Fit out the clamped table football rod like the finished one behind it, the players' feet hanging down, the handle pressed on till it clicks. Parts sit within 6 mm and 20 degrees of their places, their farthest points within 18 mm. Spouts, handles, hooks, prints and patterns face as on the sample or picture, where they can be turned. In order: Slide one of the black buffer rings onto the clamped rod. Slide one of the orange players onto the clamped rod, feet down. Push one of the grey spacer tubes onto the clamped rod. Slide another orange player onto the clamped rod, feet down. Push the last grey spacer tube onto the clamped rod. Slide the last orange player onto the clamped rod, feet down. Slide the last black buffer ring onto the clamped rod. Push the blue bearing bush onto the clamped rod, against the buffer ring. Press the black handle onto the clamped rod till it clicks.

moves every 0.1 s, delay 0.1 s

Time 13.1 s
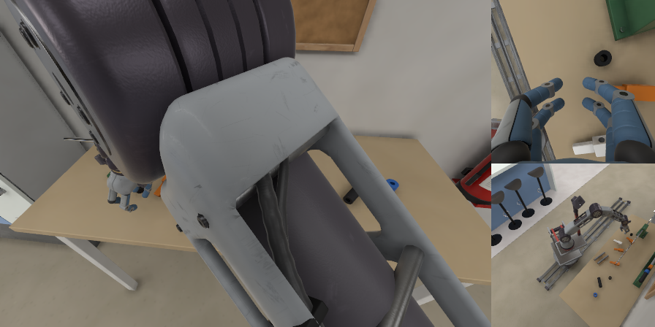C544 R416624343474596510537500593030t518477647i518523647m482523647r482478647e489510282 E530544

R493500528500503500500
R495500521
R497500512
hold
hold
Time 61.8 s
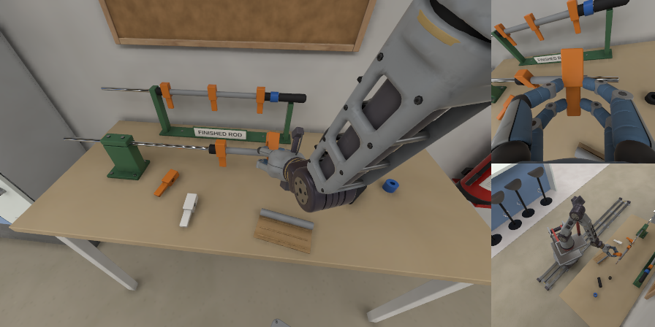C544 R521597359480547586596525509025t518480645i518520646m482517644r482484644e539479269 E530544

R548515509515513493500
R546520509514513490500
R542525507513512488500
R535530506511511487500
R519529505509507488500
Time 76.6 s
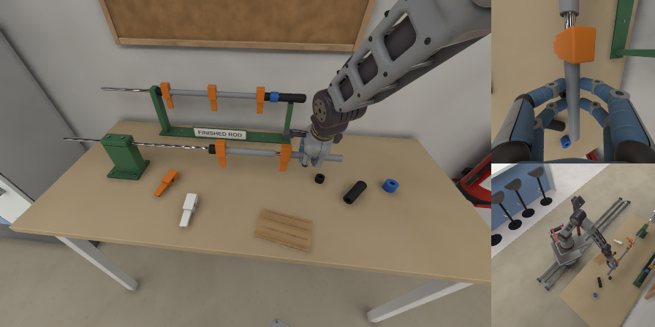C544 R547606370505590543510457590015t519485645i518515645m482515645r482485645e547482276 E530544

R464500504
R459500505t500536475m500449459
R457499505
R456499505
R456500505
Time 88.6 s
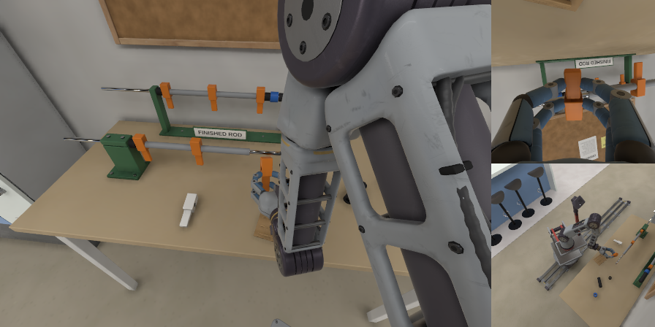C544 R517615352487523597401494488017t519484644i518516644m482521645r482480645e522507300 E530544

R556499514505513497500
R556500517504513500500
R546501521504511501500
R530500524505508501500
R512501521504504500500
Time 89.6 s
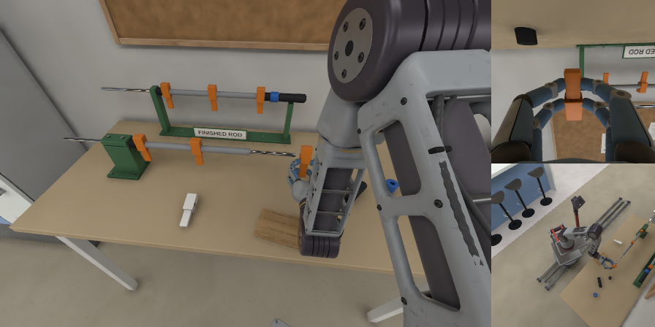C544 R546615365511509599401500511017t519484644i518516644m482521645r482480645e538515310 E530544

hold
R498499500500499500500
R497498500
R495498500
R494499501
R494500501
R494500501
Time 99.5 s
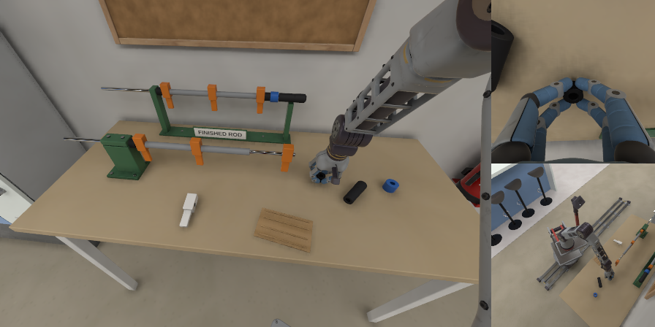C544 R566633373501596527401498511003t519492644i518511646m482512645r482489646e558499298 E530544

R495481500500499518500
R493483501500499520500i500489495m500489496r500512495
R493485501500499521500
R493487501500499521500t499506498i500487495m500487495r500514494
R493488501500499522500t499507497i500486494m500486494r500516493
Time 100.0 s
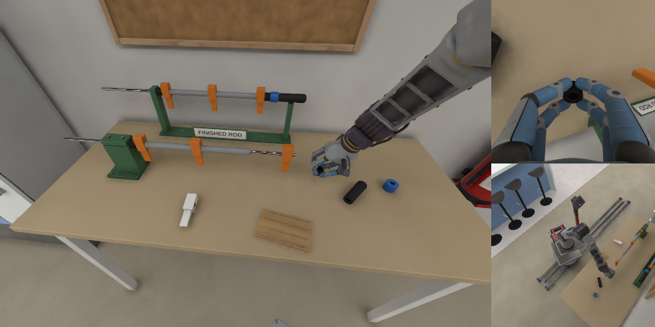C544 R563625373475593527405471511004t519492645i518511646m482512645r482488646e565497294 E530544

R493489501500500522500t499508497i500485493m500485494r500517493
R494490500500500522500
R495491500501499521500
R495491499501499521500
R494492499500499521500
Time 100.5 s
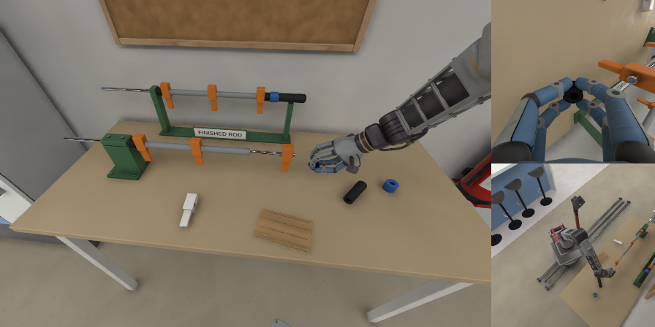C544 R558618373440575527424436509003t519492645i518511646m482512645r482488646e574501295 E530544

R494491499500500522500
R494492499500500522500
R494492498500499521500
R494492498500499521500
R494493497500499521500
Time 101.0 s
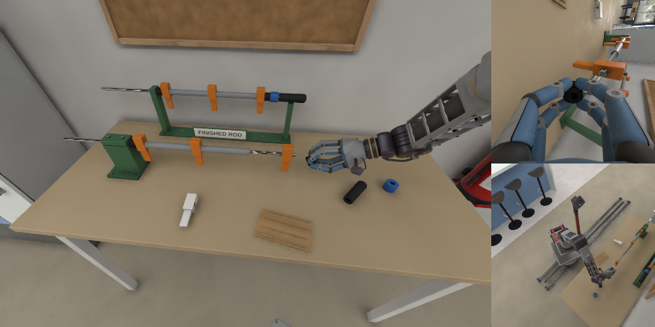C544 R554613372417549526452413509003t519492645i518511646m482512645r482488646e582509300 E530544

R494493497500499522500
R493493496500499522500
R492493496500500521500
R490494496500500521500
R490495497500499518500
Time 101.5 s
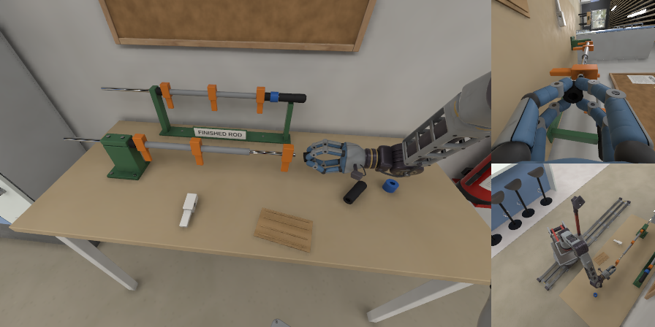C544 R551609371405519525482402509003t519492645i518511646m482512645r482488646e588519305 E530544

R491498498500499512500
R494499499500500506500
hold
R499500500500500501500
hold
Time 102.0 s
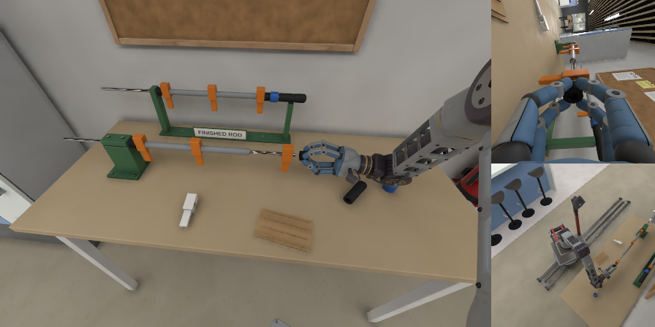C544 R547607370403501525501400509003t519492645i518511646m482512645r482488646e588526309 E530544

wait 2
R499500500500501500500
R497499500500502500500
R495499501500502500500
R494500501
R494501501
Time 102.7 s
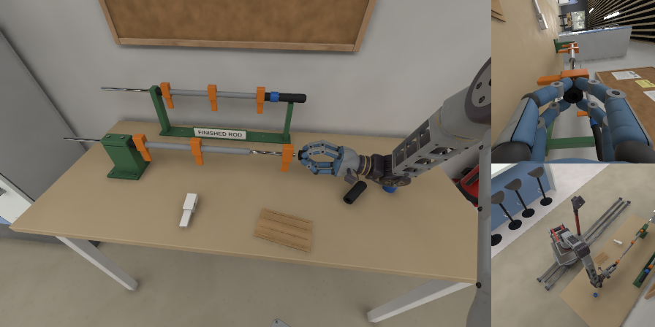C544 R546607370404501527501400509003t519492645i518511646m482512645r482488646e587525309 E530544

R494500500
R494500501
R493500501
R493500501
R494500500
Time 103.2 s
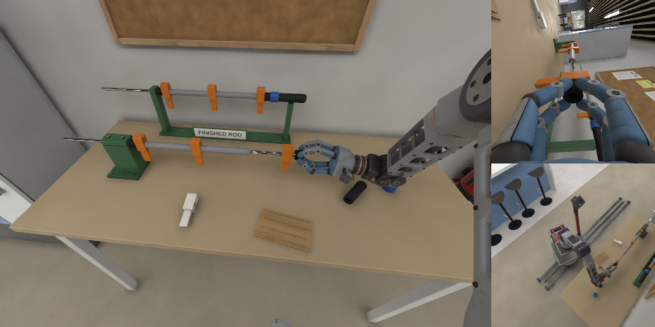C544 R543607371404501527501400509003t519492645i518511646m482512645r482488646e585525309 E530544

R493500500
R492500501
R491500501
R491500501
R491500501
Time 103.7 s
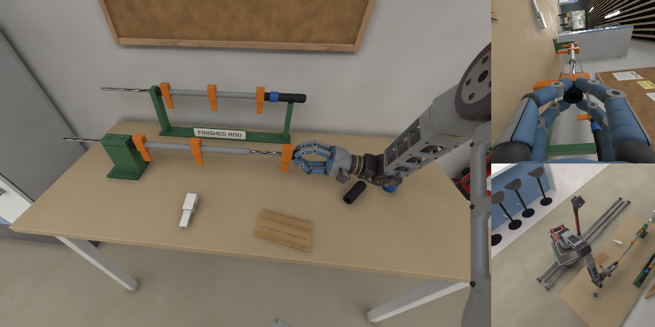C544 R540607371404501527501400509003t519492645i518511646m482512645r482488646e584524310 E530544

R491500501
R490500501
R490500501
R490500501
R491500501
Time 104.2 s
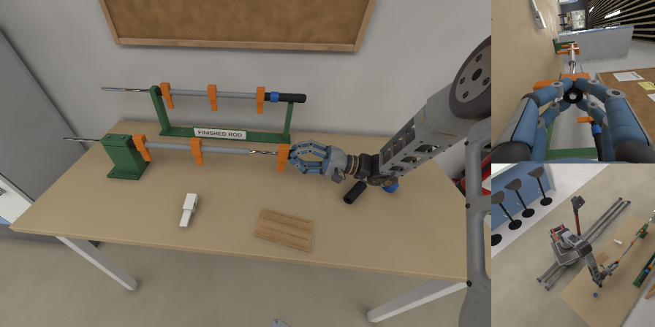C544 R537607371404501527501400509003t519492645i518511645m482512645r482488646e582524310 E530544

R491500501
R491500501
R491500501
R491500501
R492500501
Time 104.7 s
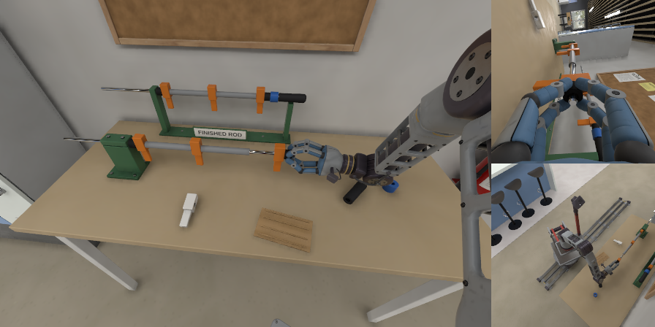C544 R534607371404501527501400509003t519492645i518511645m482512645r482488646e580523311 E530544

hold
hold
hold
R500500500
hold
hold
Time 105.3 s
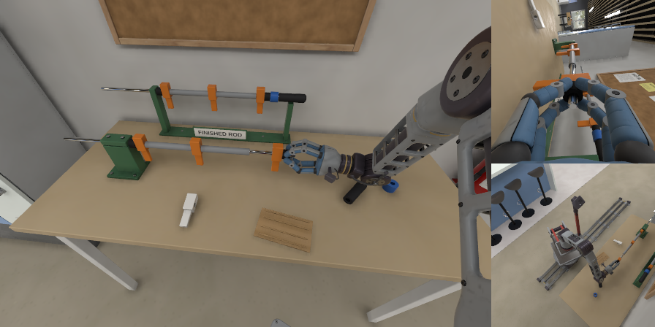C544 R533607371404501527501400509003t519492645i518511646m482512645r482488646e579523311 E530544

hold
R500500500
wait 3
Ri500486494m500486494r500516493
Rt499504498i500493497m500493497r500508497
Rt500499500i500501500m500499500r500501500
Rm500501500r500499500
Rt500499500i500501500
Rt500499500m500501500r500499500
Rt500498500i500501500m500501500r500499500
Rt499493500i500506500m500505500r500495500
Rt499489501i500509500m500509500r500492500
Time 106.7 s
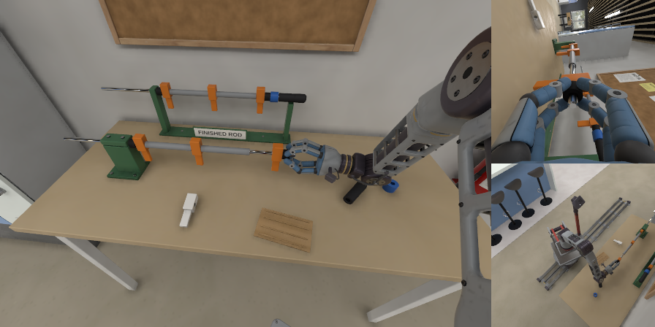C544 R533607371404501527501400509008t520490645i518513646m482514646r482485646e579523311 E530544

Rt498488501
Rt499494501i500504501m500504501r500497500
Rt500499501i500501501m500500501
R501500500t500499500i500502500m500501500r500498500
R510500499500500499500t500495500i500505500m500505500r500495500
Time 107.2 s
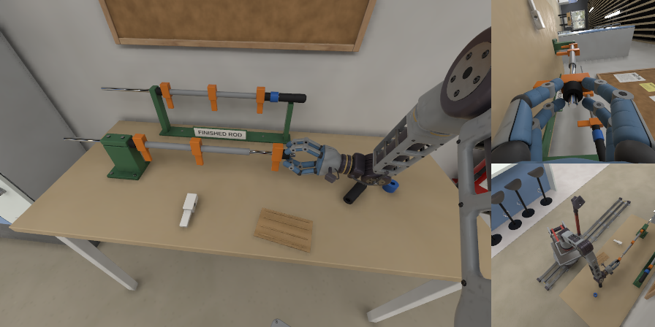C544 R533607371404501527501400509027t518478647i518521647m482522647r482479646e579523311 E530544

R523500498500501498500t500494500i500506500r500494500
R535502496500501493500
R540505495501501486500
R542506494501501481500m500501500
R540506494500502479500
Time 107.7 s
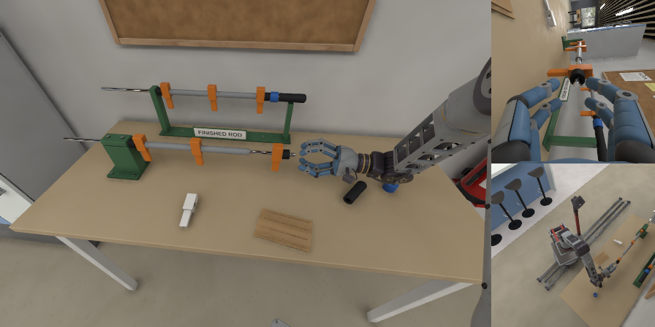C544 R545608370405510528492401509038t518473646i518527647m482527646r482473646e586521307 E530544

R538506494500502478500
R536506494501501478500
R536506494501501479500
R535505495500502479500
R534504495500502479500
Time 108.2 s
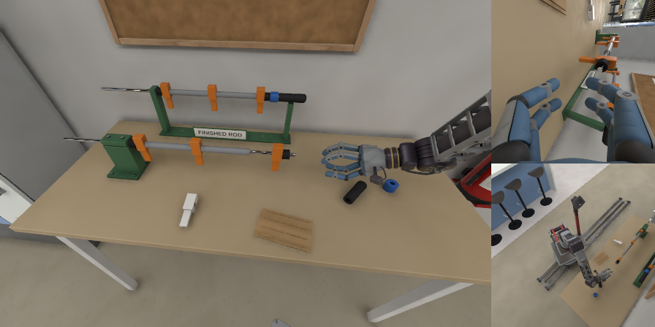C544 R565613367415543531458410508039t518473647i518527647m482527646r482473646e590511297 E530544

R533504495500502478500
R532505494500502478500
R532504495500502479500
R533504495500501479500
R533504495501501479500
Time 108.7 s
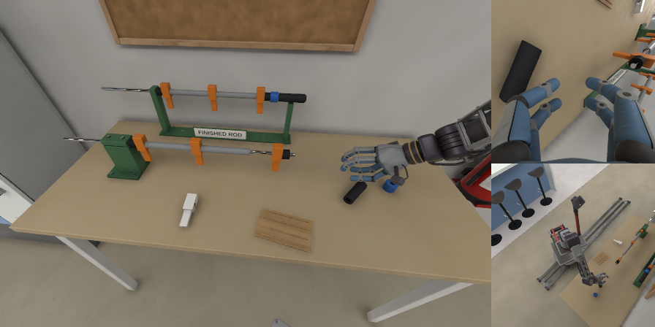C544 R582616365437570534428431510039t518473647i518527647m482527646r482473646e589501289 E530544

R533505495501502478500
R534505495500502479500
R535505495500502479500
R537506494500502479500
R538506494500502478500
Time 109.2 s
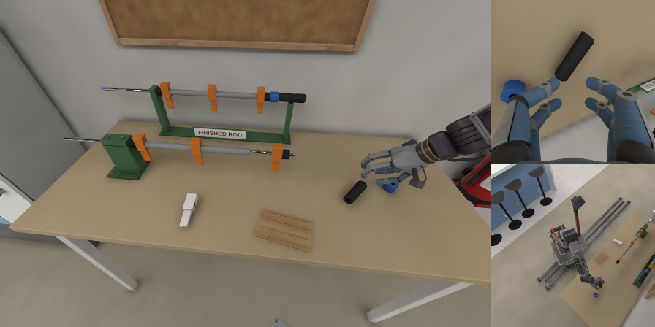C544 R602619362470588536408464511039t518473647i518527647m482527646r482473646e587496284 E530544

R540507495500502478500
R539507496501502480500
R536508496501501483500
R526507497500501488500
R515506499500501493500
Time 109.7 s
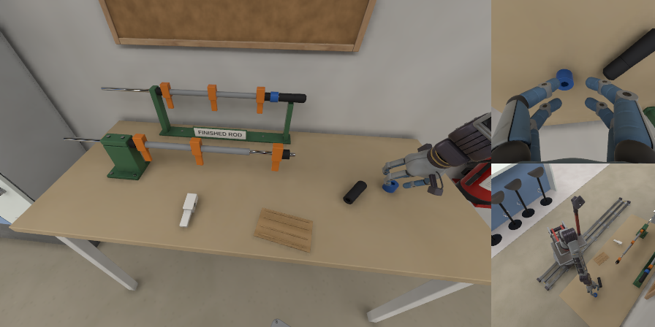C544 R620622360498593538401493513039t518473647i518527647m482527646r482473646e587494282 E530544

R506504500500501496500
hold
hold
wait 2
R500502501
R500510504
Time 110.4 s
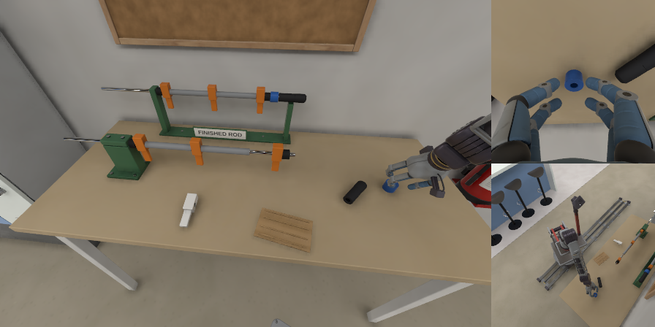C544 R625624359505593537401500514039t518473647i518527647m482527646r482473646e588495283 E530544

R500519507
R500522508
R500518508
R500514506
R500511505500500501500
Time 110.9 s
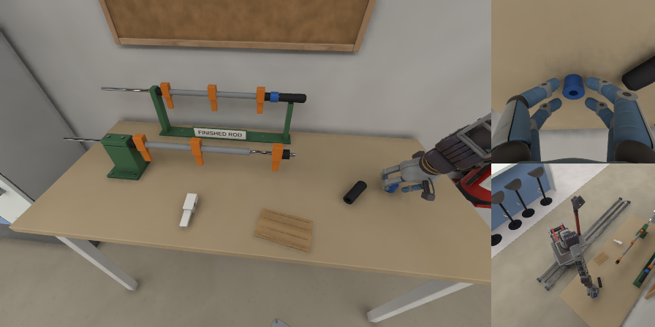C544 R625631362505593537401500514039t518473647i518527647m482527646r482473646e590500288 E530544

R501508503
R501506503
R500504501
hold
hold
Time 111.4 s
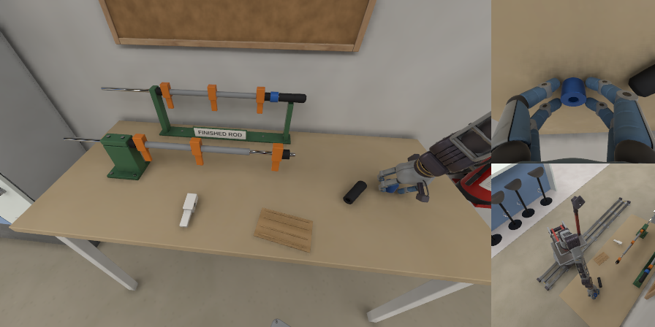C544 R625635364504593537401499514039t518473647i518527647m482527646r482473646e591503290 E530544

hold
Rt500503500i500497500m500497500r500503500
Rt500505500i500495500m500495500r500505500
hold
Rt500505500i500495500m500495500r500505500
Rt500505500i500495500m500495500r500505500
Rt500505500i500495500m500495500r500505500
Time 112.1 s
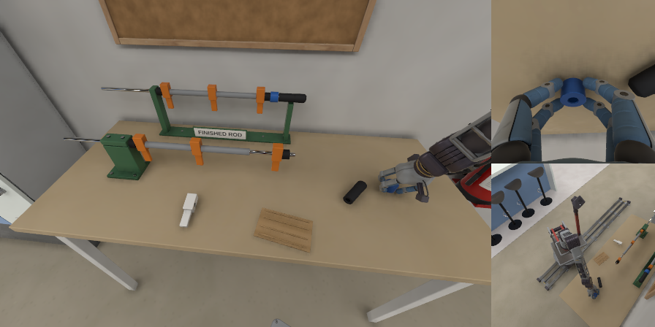C544 R625635364505593537401499514030t518477646i518523647m482523646r482477646e591503290 E530544

Rt500502500i500495500m500499500r500505500
Rt500503499i500495499m500495499r500505499
Rt500510496i500485494m500485494r500514494
Rt500517493i500477489m500475489r500523489
R500497500t500518492i500474488m500474488r500525488
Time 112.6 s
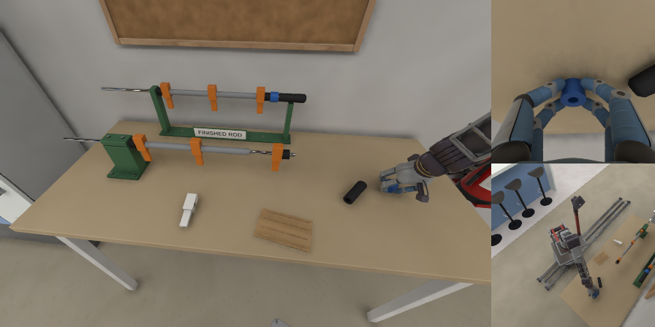C544 R625635364504593537401499514021t519481646i518519647m482519646r482481647e591503290 E530544

R499492499t500516493
R494485498500500504500m500476490r500523491
R485479497499501509500
R475476498499501514500m500477490
R467476500500501518500
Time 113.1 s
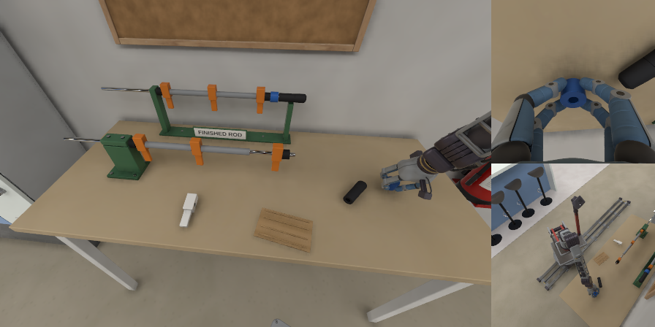C544 R623632363502593537401496514018t519484645i518518646m482517645r482483645e590500287 E530544

R464480501500502521500
R464483502500502522500
R465487502499502522500
R467488502499501521500
R468489502500501521500
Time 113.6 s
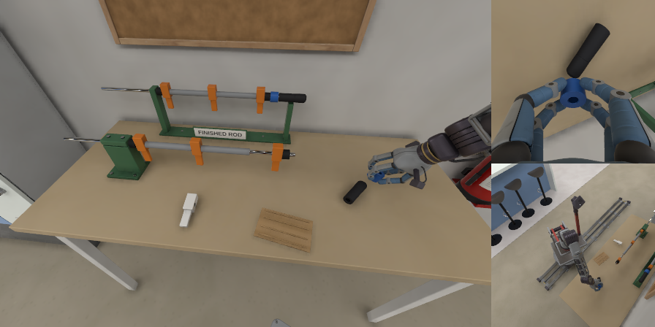C544 R604621364470588537409462518018t519484645i518518646m482517645r482483645e588497285 E530544

R469490503500502522500
R469492503500502522500
R469493503499502522500
R469492502500502521500
R470493502500502521500
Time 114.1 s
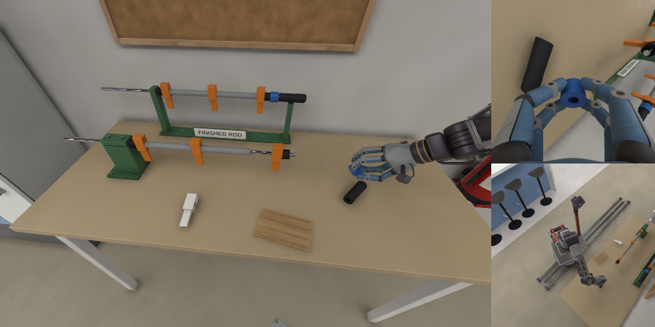C544 R587615365442572537429432521018t519484645i518518646m482517645r482483645e590500287 E530544

R470493503500501521500
R469494504499501522500
R469494504499502522500
R468494503500502521500
R468495504500502521500
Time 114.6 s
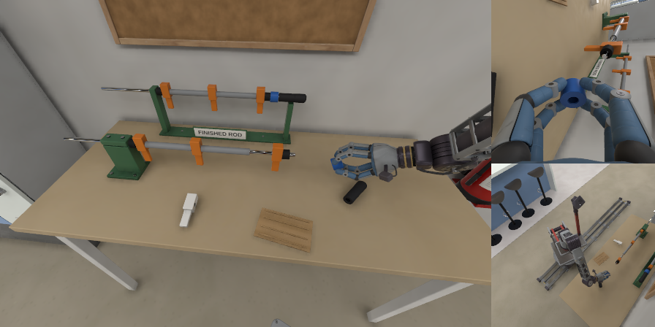C544 R571611366421548539459412524018t519484645i518518646m482517645r482483645e591506293 E530544

R466495504500502521500
R465496505500502521500
R465496504500502520500t499515494i501475488m501477490r501523490
R470497505500501517500
R478498503500501511500
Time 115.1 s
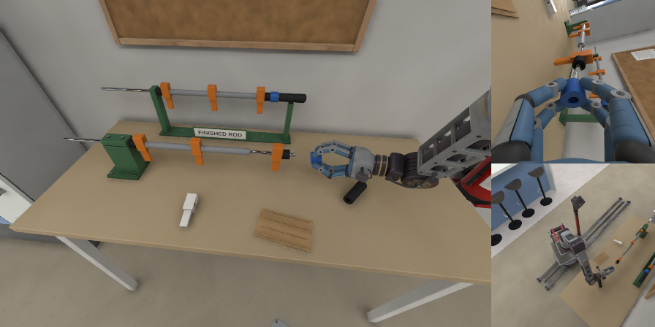C544 R556608368411521541490404525018t519484645i518518646m482517645r482483645e589514301 E530544

R487499502500500506500
hold
R499500500500500501500
Ri501475488m501477491r501523490
Ri501475488m501478491r501523490
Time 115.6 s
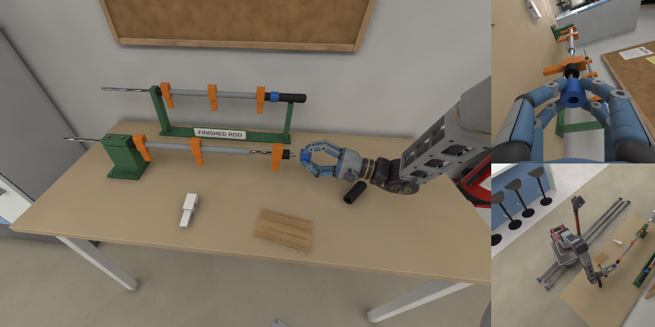C544 R547607370410508542504403526018t519484645i518517646m482517645r482483645e587517304 E530544

R500500500500499500500i501475488m501477491r501523490
R498501501500496501500i501474488m501477490r501523490
R496502502500494502500i501474488m501477490r501523490
R495502502500495502500i501474488m501477490r501523490
R495501501i501475488m501477490r501523490
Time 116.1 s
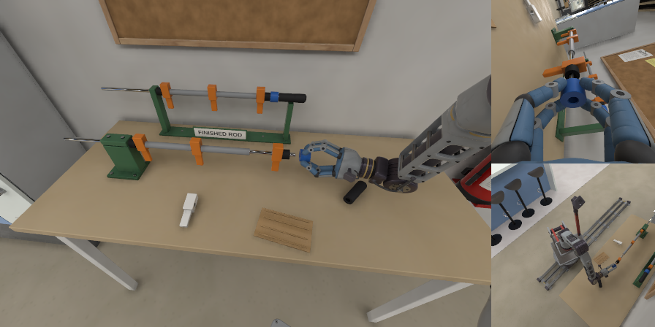C544 R547607370408507539504403526018t519484645i518517646m482517646r482483645e587519305 E530544

R494500501i501475487m501477490r501523490
R494500501i501475487m501477490r501523490
R494500500i501474487m502477490r502523490
R495499500i502474487m502477490r502523490
R494500500i502474487m502477490r502523490
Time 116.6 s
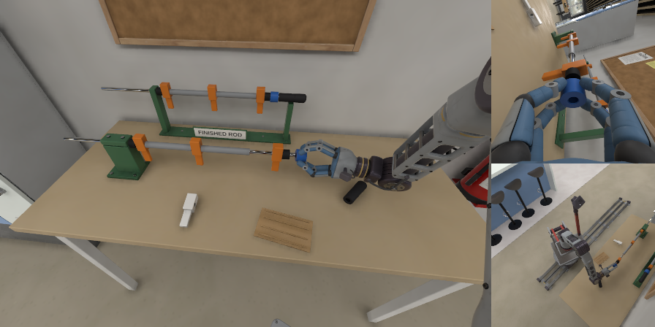C544 R544607370407506537504404526018t519484646i518517646m482517646r482483645e585520307 E530544

R494500501i502475487m502477490r502523490
R494500501i502474487m502477490r502523490
R495500501i502475487m502477490r502523490
R496500500i502475487m502477490r502523490
Ri502475487m502477490r502523490
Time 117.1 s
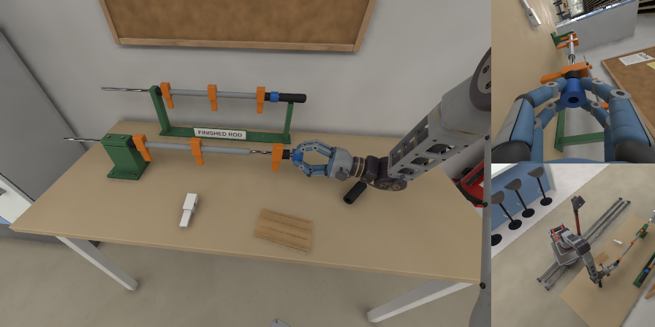C544 R541607370407506537504404526018t519484646i518517646m482517646r482483645e583519307 E530544

R499500500i502475487m502477490r502523490
Rt498515494i502475487m502477490r502523490
Ri502475487m502477490r502523490
Ri502475487m502477490r502523490
Ri502475487m502477490r502523490
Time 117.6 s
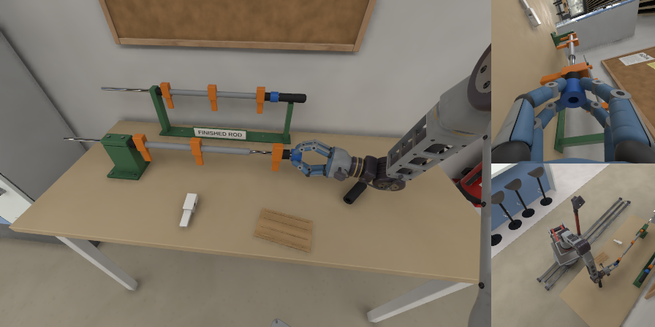C544 R540607370407506537504404526018t518483646i518517646m482517646r482483645e583519307 E530544

R497500500i502475487m502477490r502523490
R492500501i502475487m502477490r502523490
R485500502i502475487m502477490r502523490
R478500502i502475487m502477490r502523490
R471500503i502475488m502477490r502523490
R468500503i502475488m502477490r502523490
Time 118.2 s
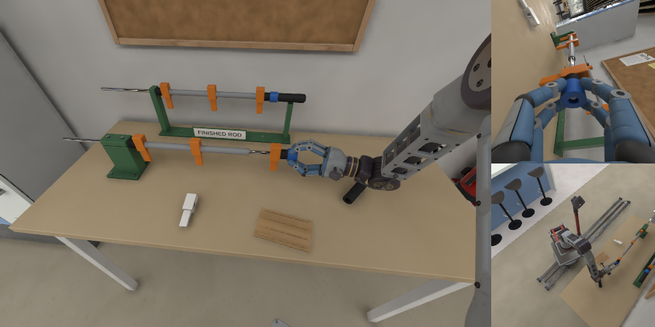C544 R537607371407506537504404526018t518483646i518517646m482517646r482483645e580519308 E530544

R469500503i502475488m502477490r502523490
R472500503i502475488m502477490r502523490
R477500503i502475488m502477490r502522490
R481500502i502475488m502477490r502522490
R486500501i502475488m502477490r502522491
